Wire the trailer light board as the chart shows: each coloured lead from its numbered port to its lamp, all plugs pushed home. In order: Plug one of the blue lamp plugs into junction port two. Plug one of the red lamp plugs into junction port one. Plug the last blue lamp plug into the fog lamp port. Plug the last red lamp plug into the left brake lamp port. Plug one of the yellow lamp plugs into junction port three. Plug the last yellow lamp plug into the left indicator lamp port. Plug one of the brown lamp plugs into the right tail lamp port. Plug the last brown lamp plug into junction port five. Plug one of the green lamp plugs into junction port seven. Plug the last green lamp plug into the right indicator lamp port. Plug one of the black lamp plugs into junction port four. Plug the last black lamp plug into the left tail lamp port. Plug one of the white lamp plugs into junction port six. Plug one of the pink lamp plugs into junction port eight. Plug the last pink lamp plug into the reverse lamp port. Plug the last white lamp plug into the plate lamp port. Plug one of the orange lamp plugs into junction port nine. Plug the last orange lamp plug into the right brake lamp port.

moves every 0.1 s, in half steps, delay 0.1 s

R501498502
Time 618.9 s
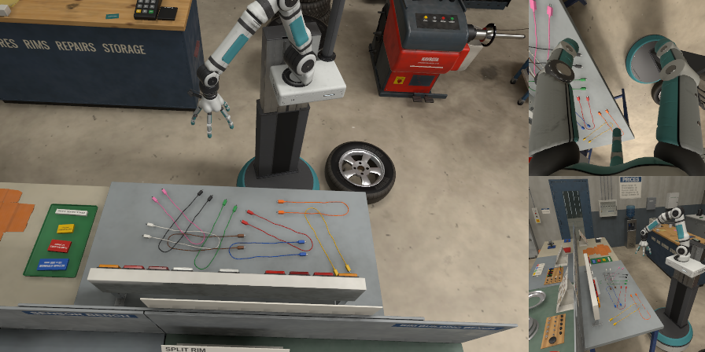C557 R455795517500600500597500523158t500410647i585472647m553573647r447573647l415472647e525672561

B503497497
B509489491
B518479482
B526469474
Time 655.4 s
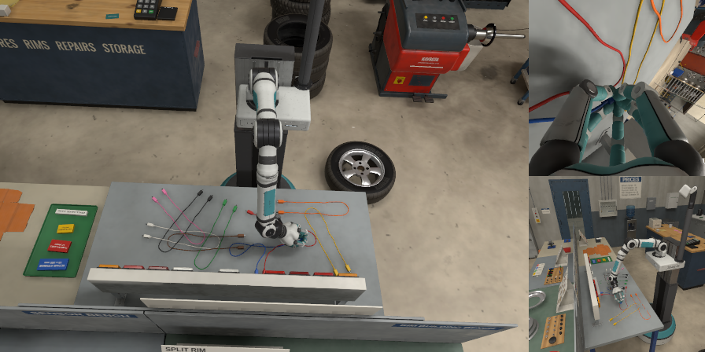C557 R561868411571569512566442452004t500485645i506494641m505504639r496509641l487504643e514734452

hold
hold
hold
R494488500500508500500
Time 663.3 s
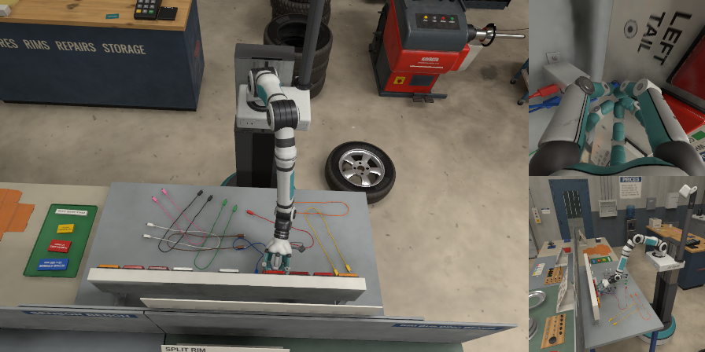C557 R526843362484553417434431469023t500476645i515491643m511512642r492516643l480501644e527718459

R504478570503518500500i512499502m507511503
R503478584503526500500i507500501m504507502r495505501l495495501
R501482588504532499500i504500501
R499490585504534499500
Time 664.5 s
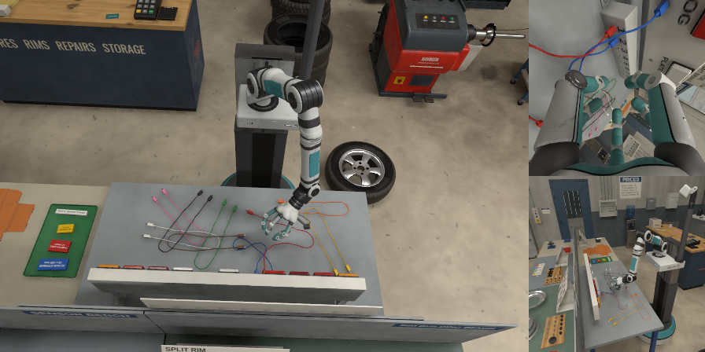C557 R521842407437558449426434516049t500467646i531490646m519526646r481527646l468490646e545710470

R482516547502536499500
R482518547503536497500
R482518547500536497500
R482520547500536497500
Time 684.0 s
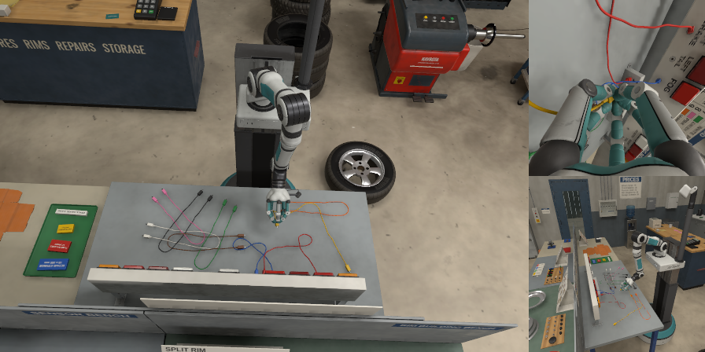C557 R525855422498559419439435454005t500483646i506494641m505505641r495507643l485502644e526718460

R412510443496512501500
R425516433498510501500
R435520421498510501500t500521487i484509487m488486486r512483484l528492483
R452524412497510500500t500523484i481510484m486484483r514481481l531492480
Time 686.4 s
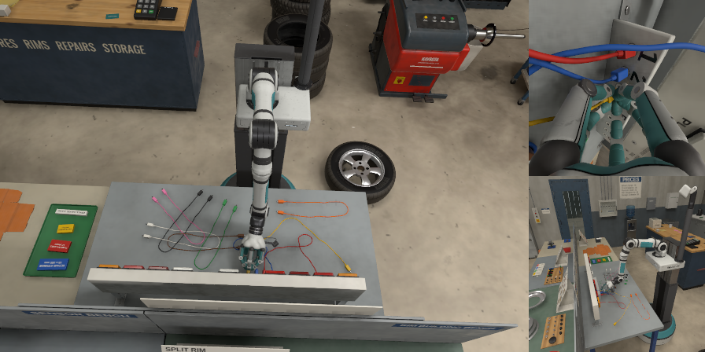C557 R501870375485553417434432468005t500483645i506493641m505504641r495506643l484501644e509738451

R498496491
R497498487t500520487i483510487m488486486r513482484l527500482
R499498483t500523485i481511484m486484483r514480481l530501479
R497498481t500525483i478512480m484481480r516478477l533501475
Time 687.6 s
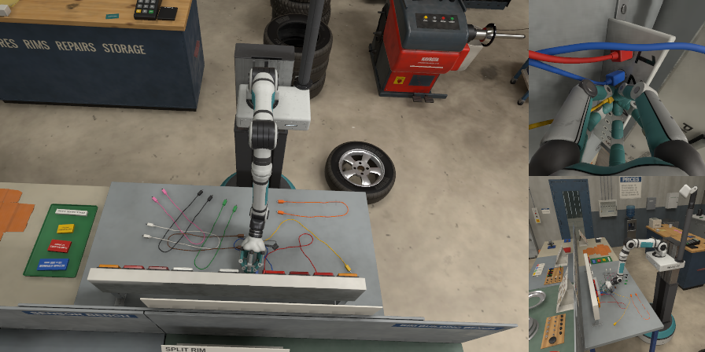C557 R501870372485554417434432468004t500484646i506493641m505503641r496507642l486503643e509738451

Rt500520487i484510487m488487487r512482484l525499483
Rt500519488i485510488m489489488r511483485l524498484
Rt500522486i482511485m487486485r512480482l527499481
Rt500524484i479512482m485483482r514478479l530500478
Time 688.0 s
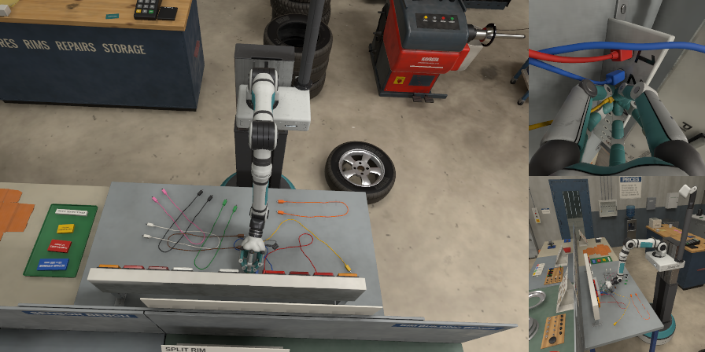C557 R501870372485553417434432468005t500483646i506493641m506503641r497507642l486503643e509738451

Rt500525483i478511480m484483480r514477477l531501476
R498498504t500517489i487508489m490490489r509485487l522499485
R498496501t500501497i505502500m502507500r497502498l503494497
R498494501t500489501i519497506m510519506r487514504l488490503
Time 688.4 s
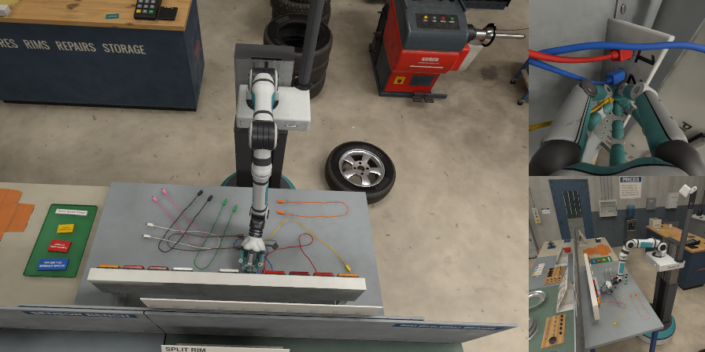C557 R501870372485553417434432468005t500483646i506493641m506503641r497508642l486503643e509738451

R498492504t500487501i521496506m510519506r487515505l485489503
R499492508t500489501i517498504l485488503
R499490508t500495501i505501502m504506503r497504502l492492503
R500490513t500494501i504501501m506507503r498503501l497496501
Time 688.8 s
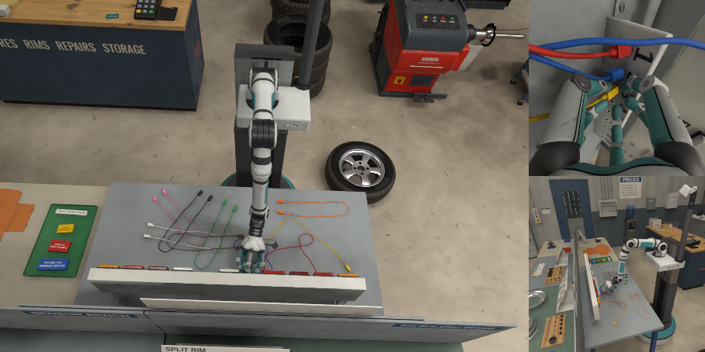C557 R500869373485553417434432468036t500471646i525491646m513519645r484522647l472491646e509737451

R500488518t500492500i505499500m508510502r496505500l498499500
R498482528500498500500t500492500m505507500
R496472535500494500500t500497500m502503500
R501456544500490500500t500502500i502499500
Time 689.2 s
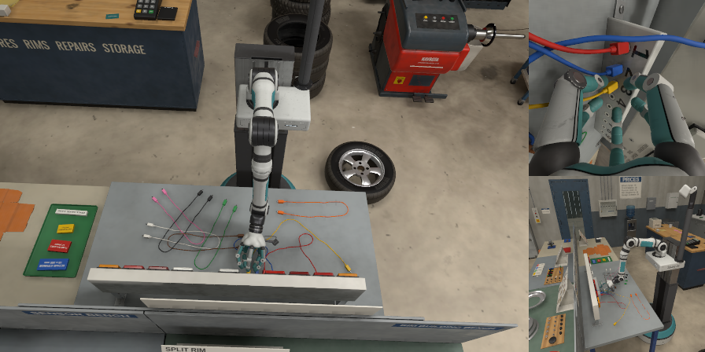C557 R500866377486553417435432467052t500463647i530491646m520528647r481526647l469489647e508732452

R512442548503488500500t500504500m499499500
R540440547504484499500
R568446542504480499500
R587458531503480500500
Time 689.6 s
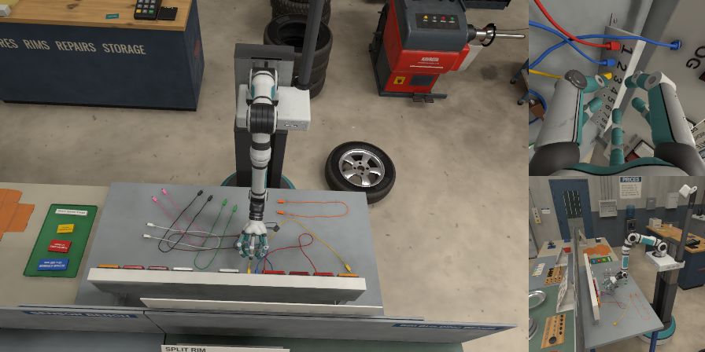C557 R507854387496555417439433459050t500467647i531490646m520527647r480527647l469489647e511717458

R598472522503480500500
R602482515503480500500
R603486510503482500500
R603490510504484499500
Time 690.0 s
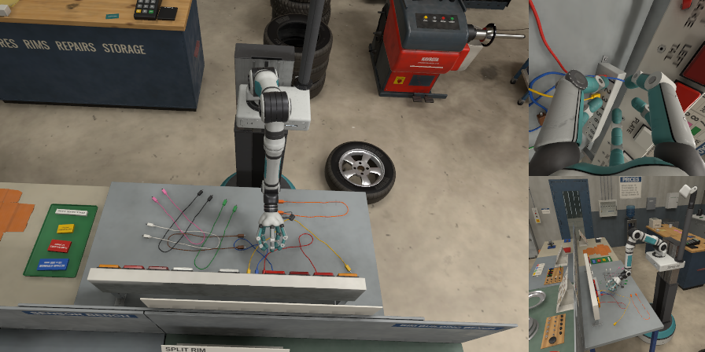C557 R529849392507557418446433448050t500467647i531490646m519527647r480527647l469489647e523712462

R603492507504484499500
R603496501503482500500
R604500498503482500500
R602504497503482500500
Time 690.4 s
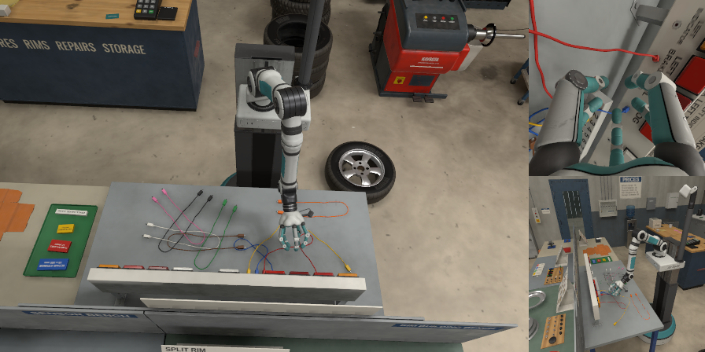C557 R553848392517559422453435440050t500467647i531490646m519527647r480527647l469489647e535712465

R602506497503482500500
R603510494503482500500
R600514491503482500500
R598522485504482499500
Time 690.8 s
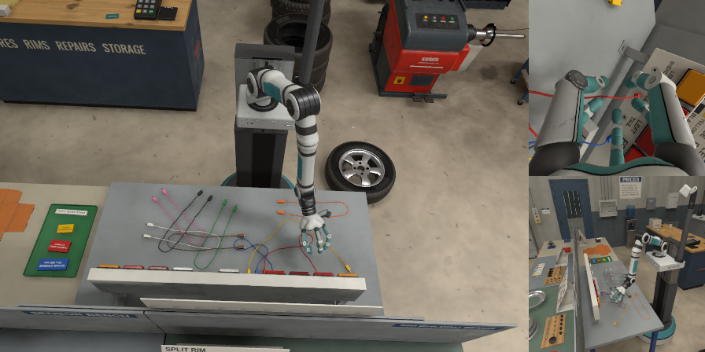C557 R577850391527561426462436433050t500467647i531490646m519527647r480527647l469489647e546716467

R594530483506482500500
R581536481504482502500
R567538480501484502500
R547538481500488500500
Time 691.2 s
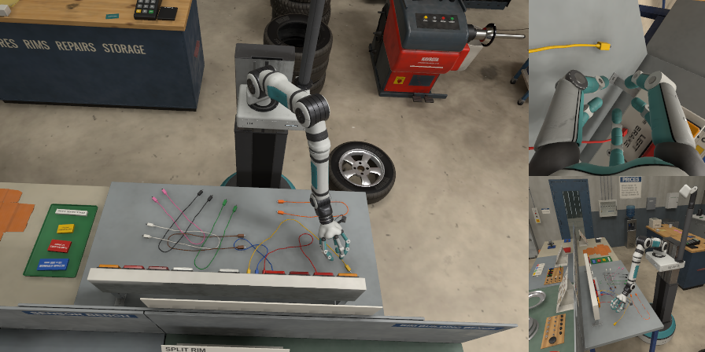C557 R597858387535564432472438427050t500467647i531490646m519527647r480527647l469489647e553727466

R530532485502492499500
R512516492
R500502500500498500500
hold
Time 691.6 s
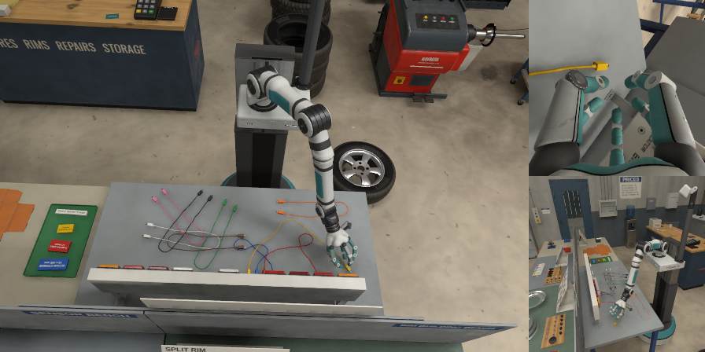C557 R603864384539564434476438425050t500467647i531490646m519527647r480527647l469489647e554733465

hold
R517508496
R535522489
R536538490500502500500
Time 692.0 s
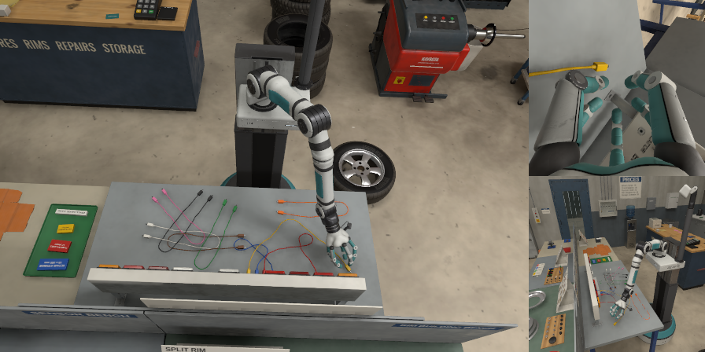C557 R606866383539564434476438425050t500467647i531490646m519527647r480527647l469489647e556737465

R526544494t500502500i499500500m498498500r501498500l502501500
R512536498t500503499i497501499m497496498r502497499l504502499
R501524502t500508497i489504496m492489495r508490495l512504495
R498514504t500502500i498501500m499498500r502498500l502501500
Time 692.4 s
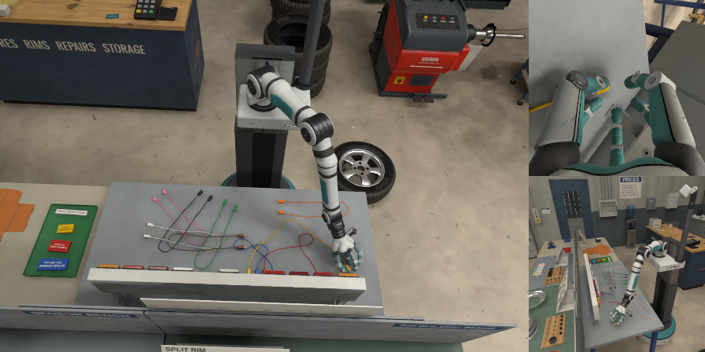C557 R611874381538565434475438425045t500469646i529490646m517524646r482525646l471490646e558746465

R498508504t500504501i498501501m499498501r502498501l502501501
R497504503t500505501i497501502m498497502r502497502l503501502
R495504504t500509501i492502501m495493501r505493501l508503501
Rt500510500i490503500m494491500r506491500l510503500
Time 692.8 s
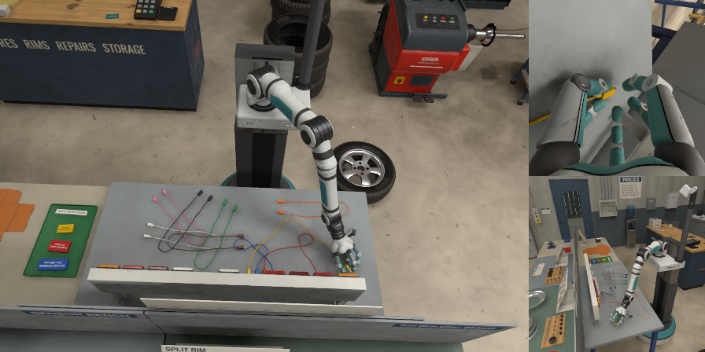C557 R611877381538564434475438425032t500476646i524492646m514519646r486520646l477493646e558747464

R498500504t500498500i490503500m497496500r503496500l499499500
Ri495502500m497496500r503496500
Rt500507497i495502497m496495497r504495497l509500496
R497492503t500519492i483506488m488484488r512483488l524506488
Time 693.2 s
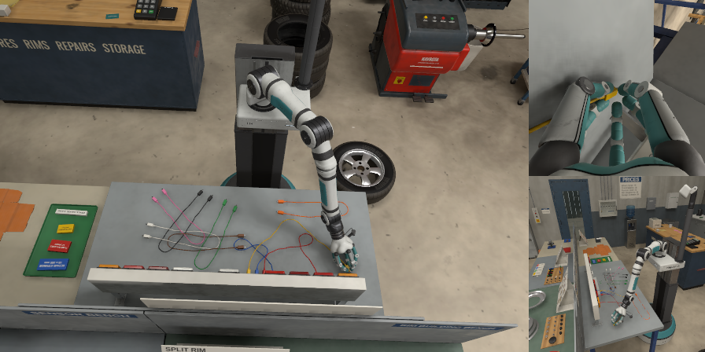C557 R611877382538564434475438425021t500477646i515495647m509513647r490514647l478495647e558748465

R497484503t500523489i477507483m485480482r515479482l530508483
R499466498i482506486m488484485r512484485l527503483
R502454496t500517490l526499484
R502452496i486507489m490487488r511485487l525498485
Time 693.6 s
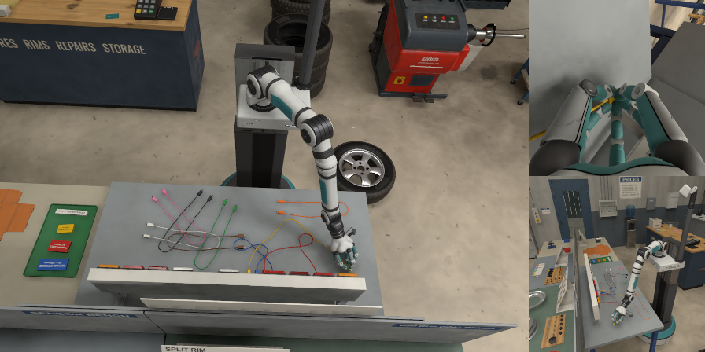C557 R611873381538564434475438425005t500484645i507495641m505506642r495507643l484503644e558742465

R502458499
R500474500
hold
hold
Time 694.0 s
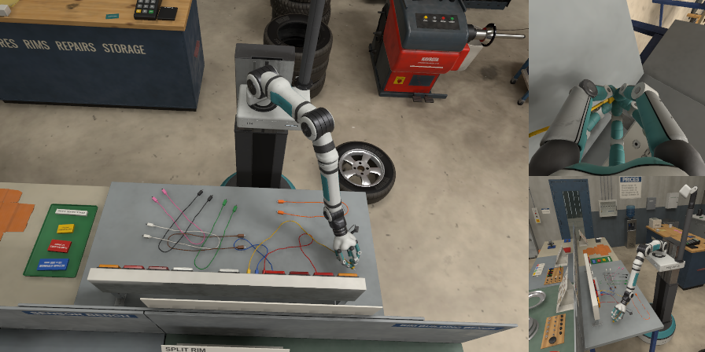C557 R611866381538565434476438425005t500484645i507495641m505506642r495507643l484503644e558738466

R493480501499506498500
R487460500499514498500
R482450500497520500500l525497485
R476448497496526498500
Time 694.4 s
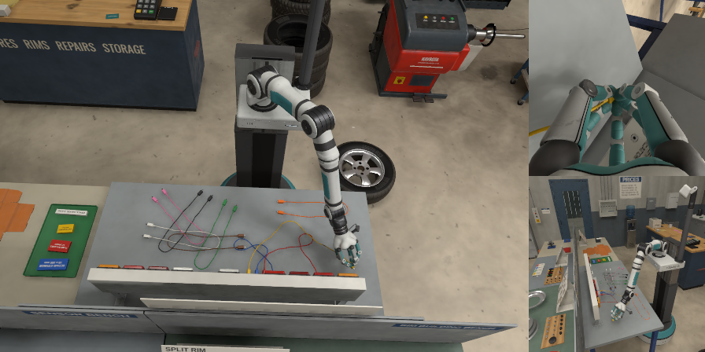C557 R610861380534564431470438428005t500484645i507495641m505506642r495507643l484502644e558732468

R469450492496530498500t500518489i485508488m489486487r511484486l526497484
R465452490494532500500t500521487i482509485m487483484r513482483l529497481
R466454487494534500500t500523484i479510481m485481480r515479479l532498477
R466456482494534500500t500524483i478510480m485480479r516478477l534498476
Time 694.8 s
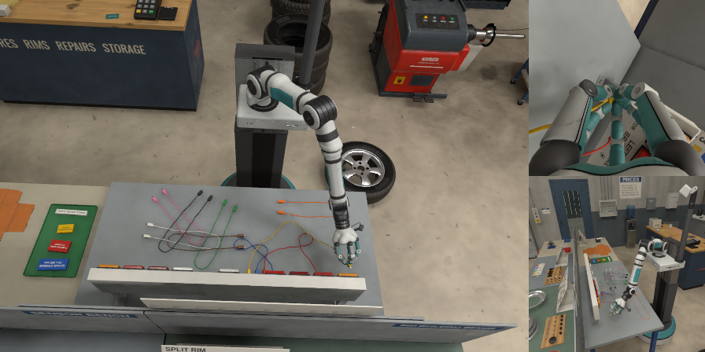C557 R603850378518561423454436439005t500485645i506494641m505505641r495507643l484503644e558725471

R465462477494534500500m485481480
R465466472494534500500i478511480
R470474465496532501500
R475482458496526501500r515478478l532496477
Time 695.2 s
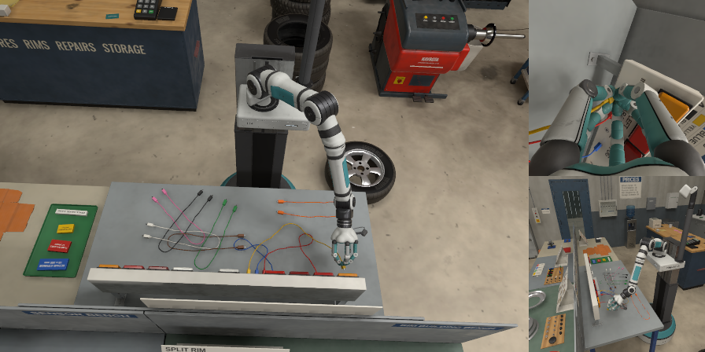C557 R595842372498558418440434455004t500485645i506494641m504504641r495508642l485503644e559725471

R482492460497520500500
R489500465500512500500t500519488i484509487m489487487r512483485l526494484
R494500481500506500500t500517490i487509490m490489490r510485488l524493487
R496498495t500518489
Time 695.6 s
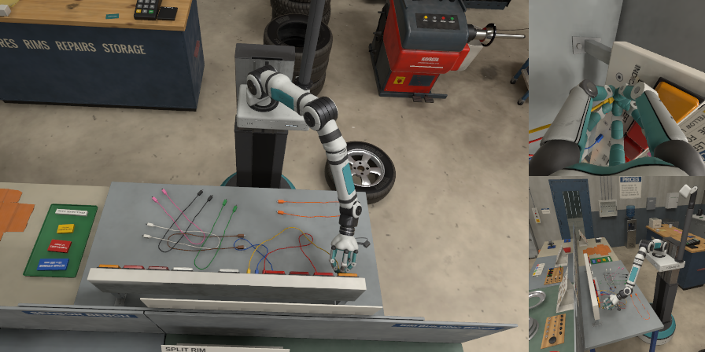C557 R592842363487557419435434463004t500484645i506494641m505504641r495508642l485503644e559730469

Ri487509489m490489489r510485487
hold
hold
hold
R503508500496500501500
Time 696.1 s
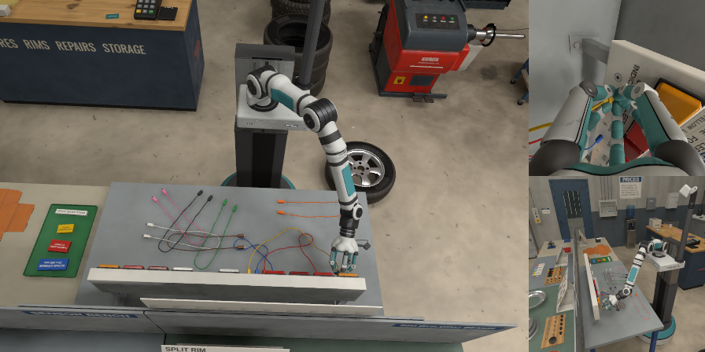C557 R592842363487557419435433464005t500484646i506494641m505504641r495507643l485502644e559730469

R506516498494502500500
R506518495497502500500l525492486
R505512490
R501510492
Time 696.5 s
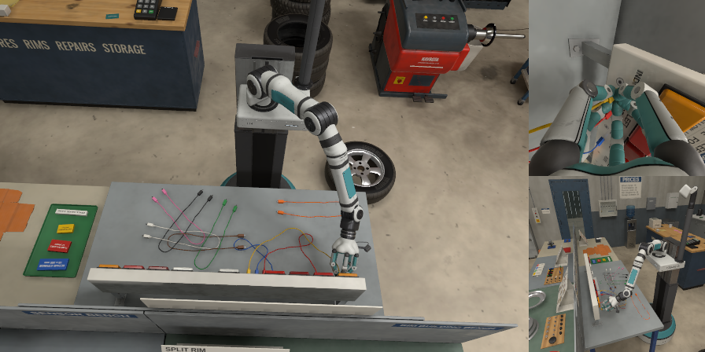C557 R593845361486555418435432466005t500484646i506494641m505504641r495507643l485502645e560736468

R499504490
R499500493
R498498494
R498498494
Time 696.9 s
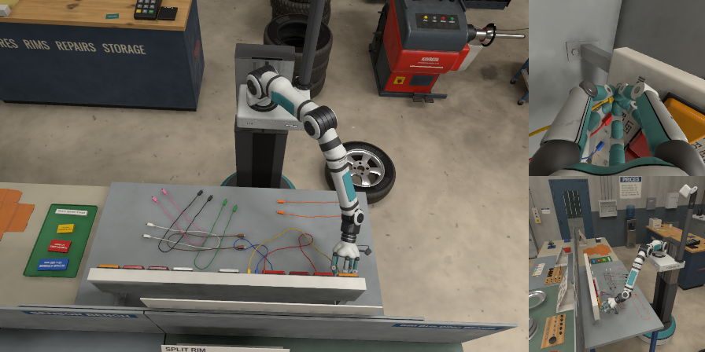C557 R593847359486555418435432466005t500484646i506494641m505504641r495507643l485502645e560738467

R498498494
hold
Rt500521486i484510486m488486486r512483484l528492483
Rt501523484i481510484m486484483r514481481l531493480
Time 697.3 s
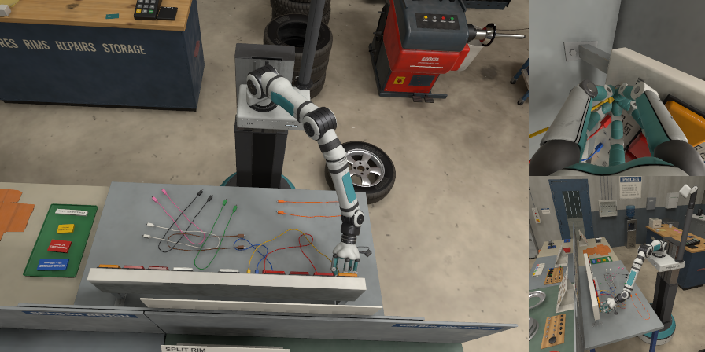C557 R593847358486555418435432466004t500484646i506494641m505504641r495507643l485502645e560739467

Rt501526481i478511480m485482479r516478477l534493476
Rm485482480
R499498498497500500500t501525482l533493477
R499498496
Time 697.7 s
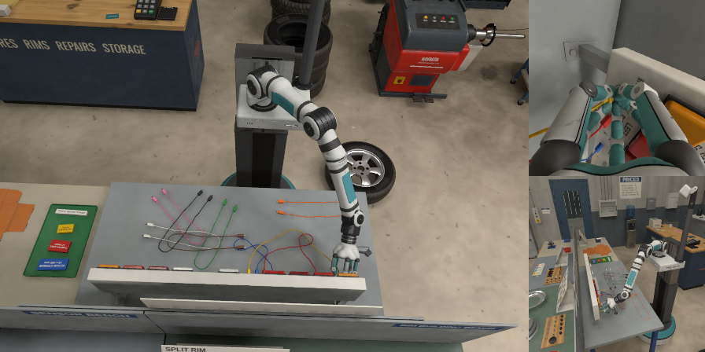C557 R593847358486555418435432466004t500484645i506493641m504503640r495507642l485502644e560739467

R499498493
R497498490497500500500
R498500486496500501500
R499500483
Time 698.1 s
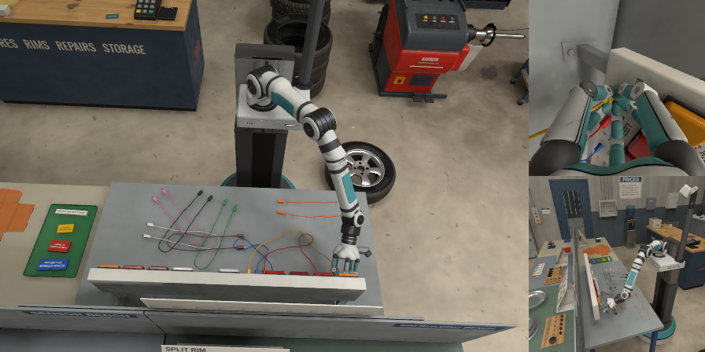C557 R593847357485554417435432467004t500484645i506493641m504503640r495507642l485502644e560741467

R497498481
R496498480
R497498484t500524483i479512481r516479478l533501475
R498500486
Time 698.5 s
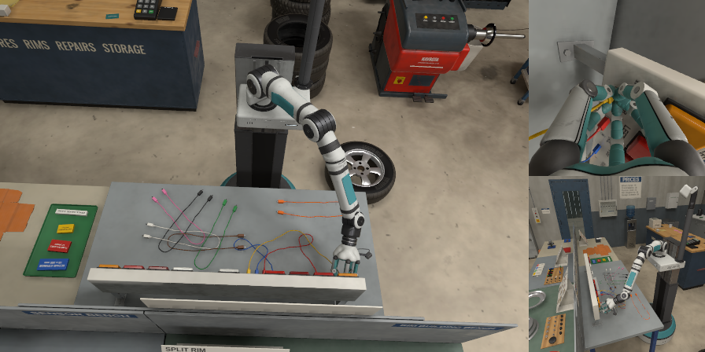C557 R593847356485553417435431468004t500484645i506493641m504503640r495507642l485502644e560742467

R498498494
R497498500
R497498505
R496496508502500499500
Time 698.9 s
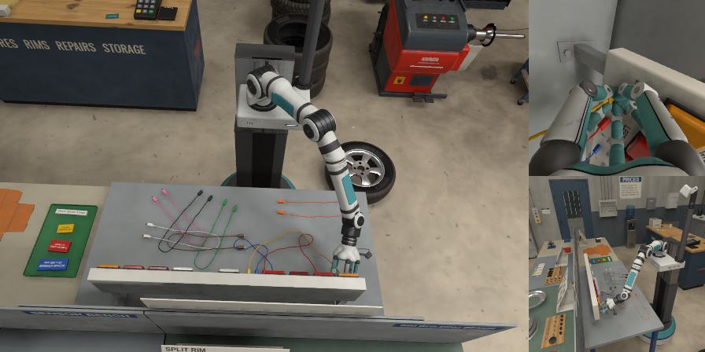C557 R593847356485553417435431468004t500484645i506493641m504503640r495507642l485503644e560741467

R497496508
Rt500522486i481511484m487485484r513480481l529499479
Rt500523485i480511482m486484483r514479480l530499478
Rt500524483i478512480m485483481r515478478l532500476
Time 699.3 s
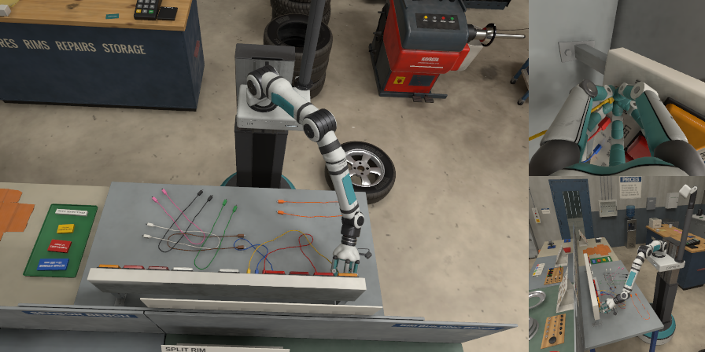C557 R593847356486554417435432467004t500484645i506493641m504503641r496508642l486503644e560740467

Rt500519488i483509486m488486486r512483484l525500483
R498496504t500507497i494503496m496495496r504494496l509500496
R497494500t500499500i501500500m500501500r499500500l499500500
R497492500r500501500
R498492501t500500499i501500500m500500499r500500499l500499499
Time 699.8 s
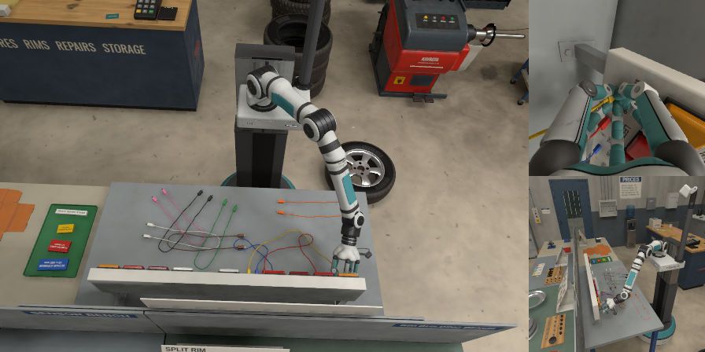C557 R593846356486554417435432467009t500481647i508492642m506505642r494510644l482503645e560740467

R497492505t500500499m500500499r500500499
R498488510t500501499
R497486515t500498499i504500500m502503500r498502500l498499500
R498488523t500493500i512499503m507512503r493508502l493494501
